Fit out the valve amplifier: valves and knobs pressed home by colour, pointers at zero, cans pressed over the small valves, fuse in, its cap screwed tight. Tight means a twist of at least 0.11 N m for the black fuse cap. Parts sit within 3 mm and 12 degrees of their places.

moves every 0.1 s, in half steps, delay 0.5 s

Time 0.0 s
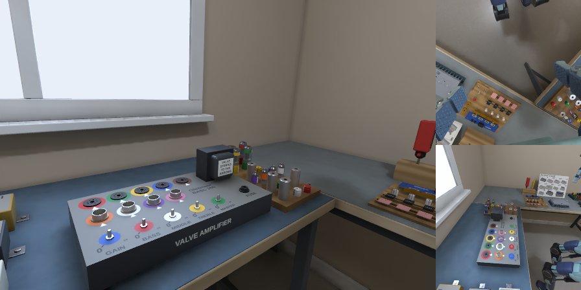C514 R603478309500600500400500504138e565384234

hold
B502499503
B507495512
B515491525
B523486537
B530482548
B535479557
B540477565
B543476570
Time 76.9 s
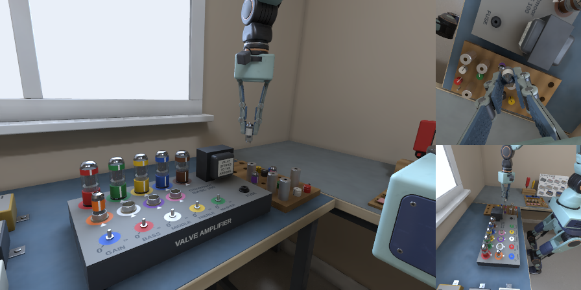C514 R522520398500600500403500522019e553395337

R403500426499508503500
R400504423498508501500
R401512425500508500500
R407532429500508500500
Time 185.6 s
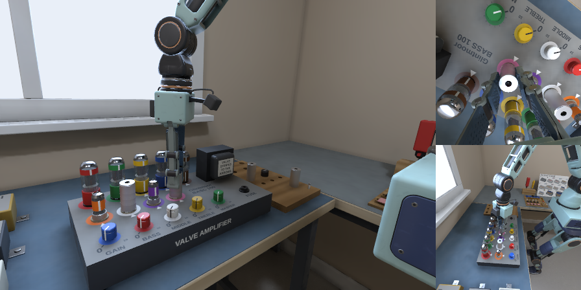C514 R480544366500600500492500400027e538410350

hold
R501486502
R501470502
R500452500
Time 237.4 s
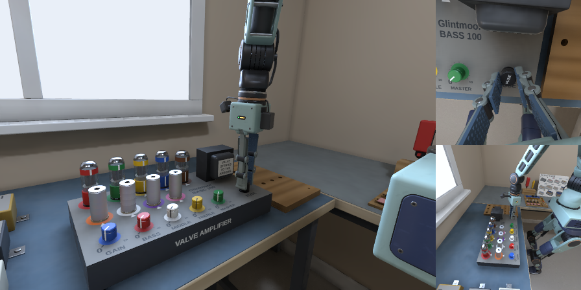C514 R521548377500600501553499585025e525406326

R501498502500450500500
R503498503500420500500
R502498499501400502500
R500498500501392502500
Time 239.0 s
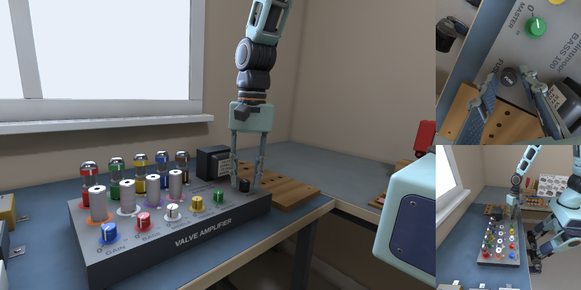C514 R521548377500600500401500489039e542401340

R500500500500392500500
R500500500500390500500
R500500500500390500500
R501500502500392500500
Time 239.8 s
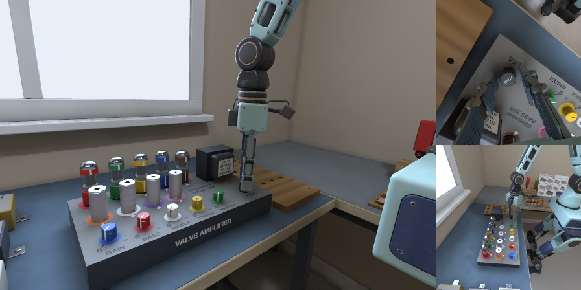C514 R521548377500600500520500402039e555402350

R502500499500390500500
R500500500500392500500
R499500503500396500500
R500500500500412500500
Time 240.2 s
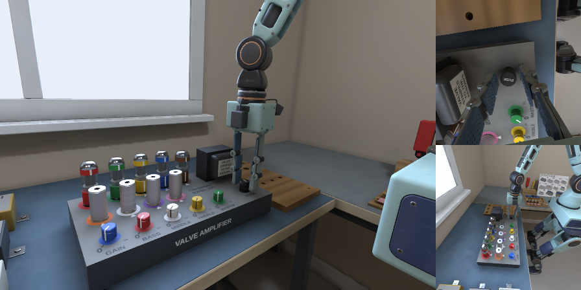C514 R521548377500600500579500439039e559403354

R500500500500434500473e526514520
R500500500500466500500
hold
R500500500500500500500
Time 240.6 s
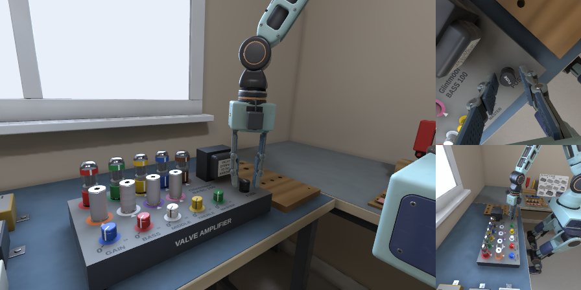C514 R521548377500600500598500517039e567405359

hold
hold
R504500500500504500500
R504500500500524500500
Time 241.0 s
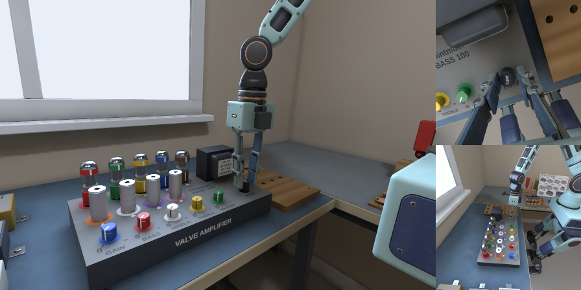C514 R520548377500600500583500555026e572408363

R504500500500552500500
R504500500499580498500
R503500501499598498500
R502500499500606500500
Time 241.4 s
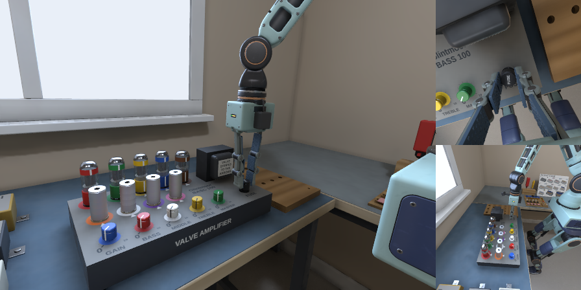C514 R520548377500600500584500555024e572408363

R502500499500608500500
R502500499499608498500
R502500499500608500500
R502500499500606500500
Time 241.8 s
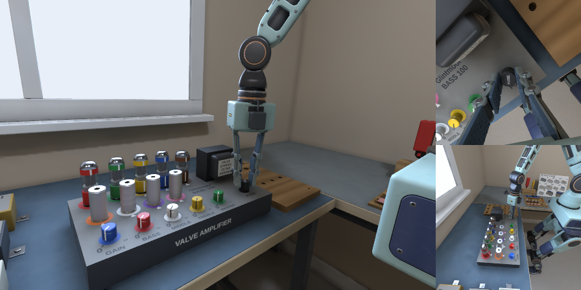C514 R521548377500600500599500515024e569406361

R500500500497604499500
R500500500499606498500
R499500498499604498500
R500502500498604501500
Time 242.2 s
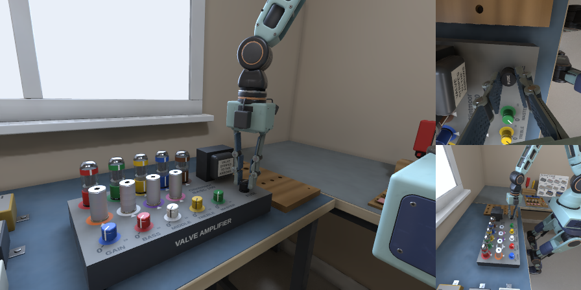C514 R521548377500600500578500438024e562403355

R500502500498606501500
R500502500499606498500
R498502501499604498500
R500502500498604501500
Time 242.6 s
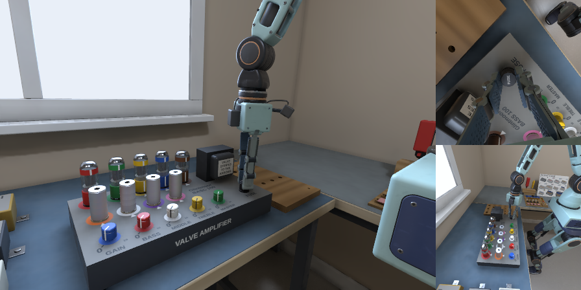C514 R521548377500600501510501401024e555402350

R500502500498604501500
R500502500500604500500
R500502500500606500500
R500502500500606500500
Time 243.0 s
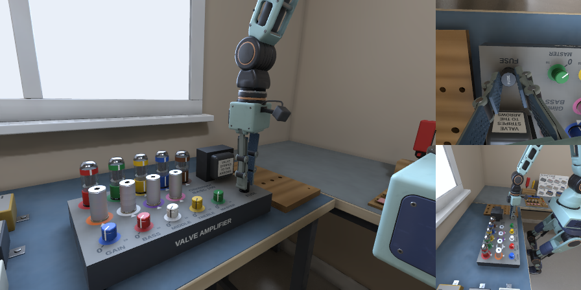C514 R521548376500600500428500430024e548401344

R500502500500604500500
R500502500500604500500
R500502500499604498500
R500502500497604499500
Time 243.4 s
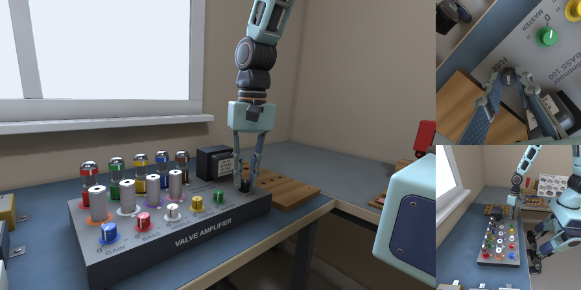C514 R521548376500600500400500493024e544401341

R502502499500604500500
R502502499499606498500
R502502499497604499500
R501502497499604498500
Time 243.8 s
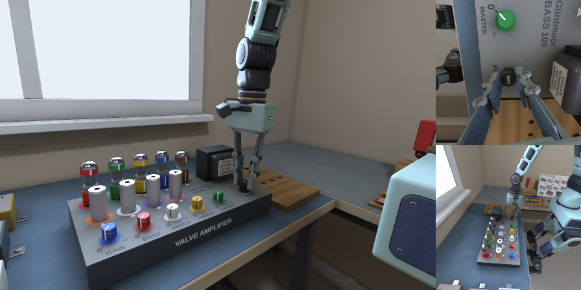C514 R521548377500600500426500567024e538402336

R501502497497604499500
R501502497497604499500
R501502497497602499500
R501502497497584499500
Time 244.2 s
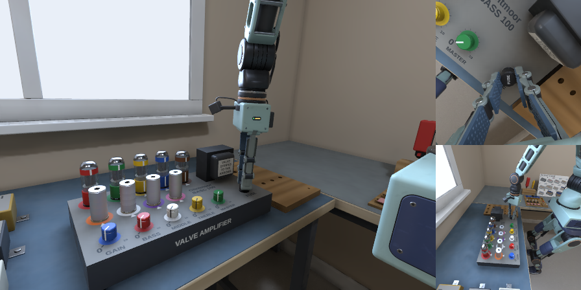C514 R521548377500600500496500600024e532403331

R500502496497562499500
R498502496498536501500
hold
hold
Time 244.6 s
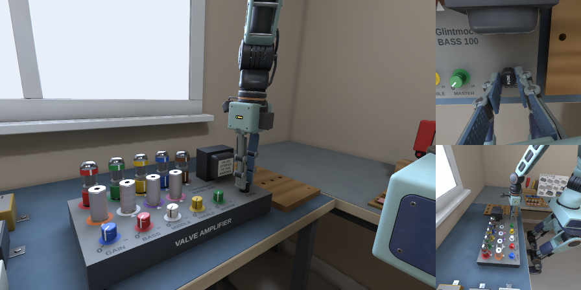C514 R521548377500600501575500566024e523407325

R498502496498498501514
hold
hold
hold
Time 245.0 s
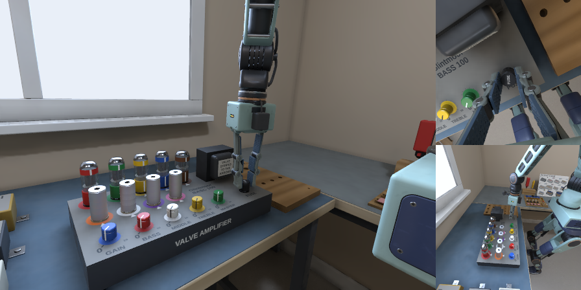C514 R521548377500600501592500540024e521409322

R500500500500494500500
R500500500500474500500
R501498502500450500500
R501498502500422500500
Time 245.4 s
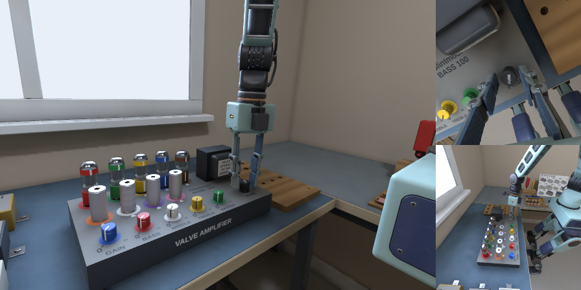C514 R521548377500600500592500540038e520409322

R500500500500402500500
R500500500501392502500
R503500501501392502500
R502498499500392500500
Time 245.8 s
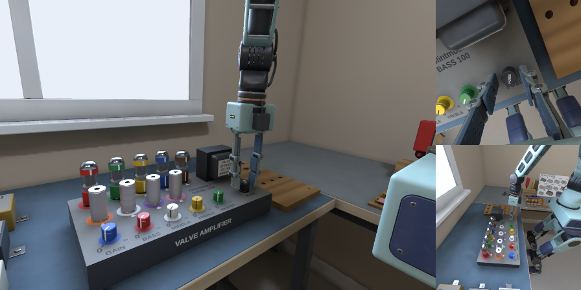C514 R521548377500600500585500552038e521408323

R500500500500392500500
R498500501501392502500
R501500502501392502500
R502498499500392500500
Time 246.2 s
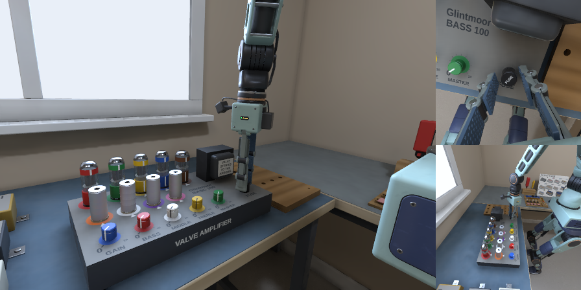C514 R521548377500600500518500598038e529404330

R500500500500392500500
R500500500501392502500
R500500500501392502500
R502498499500392500500
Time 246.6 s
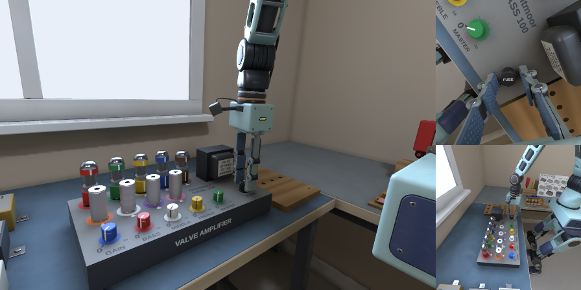C514 R521548377500600500449500586038e534403333

R500500500500392500500
R501500502500394500500
R501500502500394500500
R500500500500394500500
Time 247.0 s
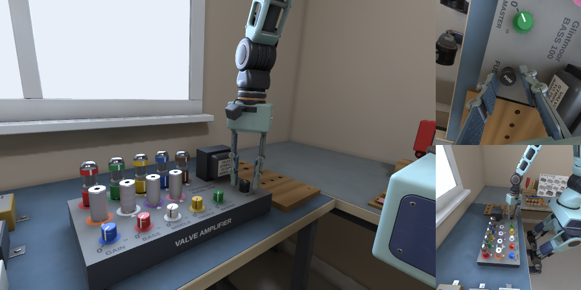C514 R521548377500600500402500521038e540401338

R500500500501392502500
R502500499501394502500
R502500499500392500500
R500500500500392500500
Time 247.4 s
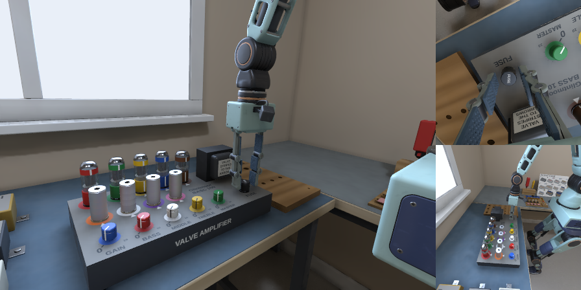C514 R521548377500600500424500435038e547401344

R499500503500392500500
R501500502500394500500
R500500500500392500500
R500500500500392500500
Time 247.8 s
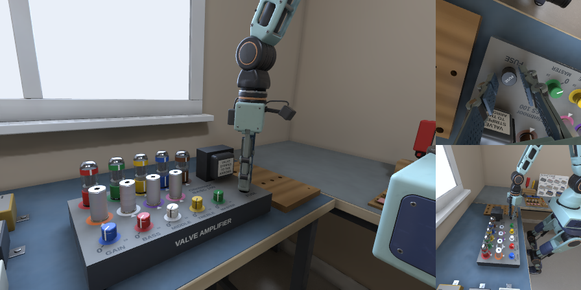C514 R521548377500600500485500401038e552401347

R500500500500392500500
R500500500501392502500
R502500499501396502500
R502500499500414500500
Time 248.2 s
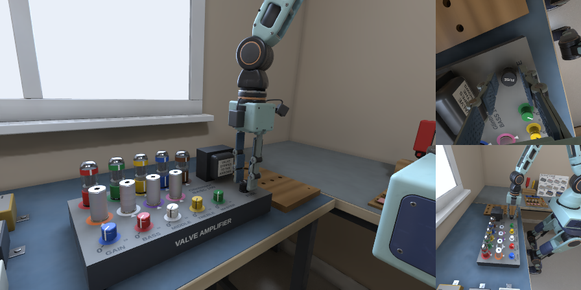C514 R521548377500600500571500429038e560403354

R500500500500436500473
R498500501500464500500
R500500500
hold
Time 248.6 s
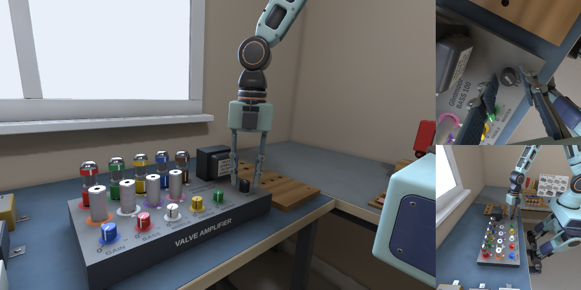C514 R521548377500600500600500493038e565404358

hold
hold
R503500501500504500500
R503500501500526500500
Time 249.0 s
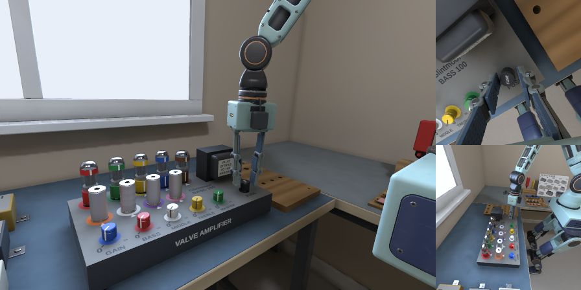C514 R521548377500600500594500533028e569406361

R503500501500552500500
R503500501500578500500
R503500501499596498500
R502500499499604498500
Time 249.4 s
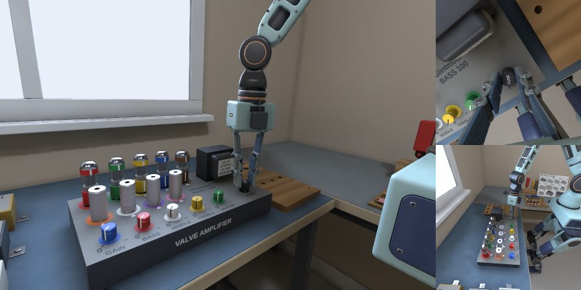C514 R520548377500600500594500533024e569406361

R502500499500606500500
R502500499500606500500
R500500500499606498500
R500500500499604498500
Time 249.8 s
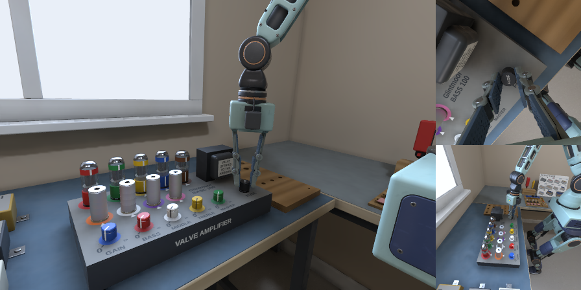C514 R521548377500600500599500489024e566405359

R500500500500604500500
R500500500500604500500
R498500501497606499500
R498500501497606499500
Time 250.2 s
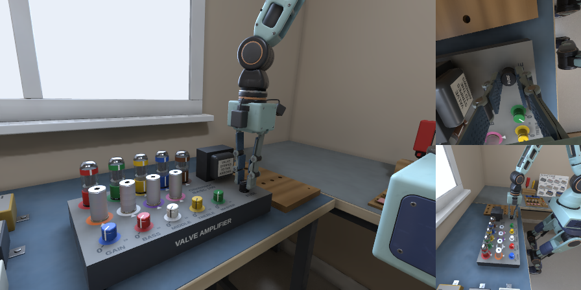C514 R521548377500600500552500415024e558402352

R498500501500604500500
R498500501500606500500
R499500503500604500500
R499502503500604500500
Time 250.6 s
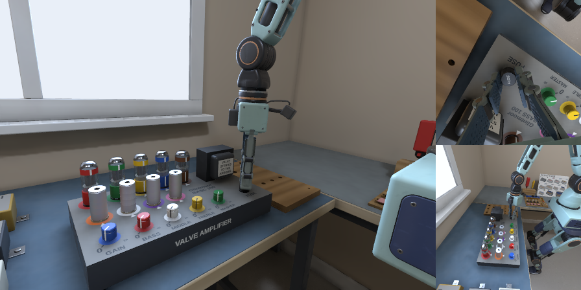C514 R521548377500600501485501401024e553401348

R499502503500604500500
R499502503500606500500
R501502502500606500500
R501502502500606500500
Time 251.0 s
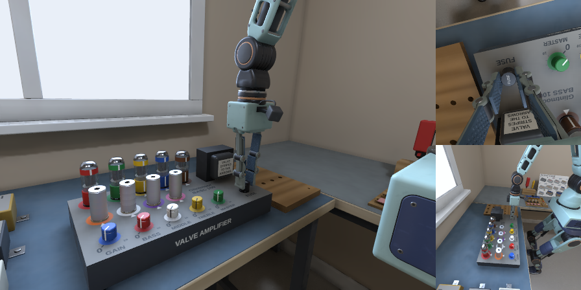C514 R521548376500600500413500450024e546401343

R501502502500606500500
R501502502499606498500
R501502502499604498500
R501502502499604498500
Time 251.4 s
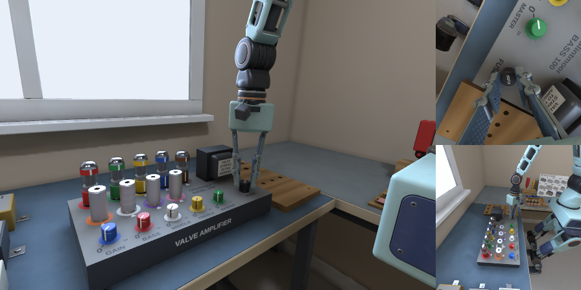C514 R521548376500600500404500527024e540401338

R503502501499604498500
R502502499499604498500
R502502499499606498500
R502502499497606499500
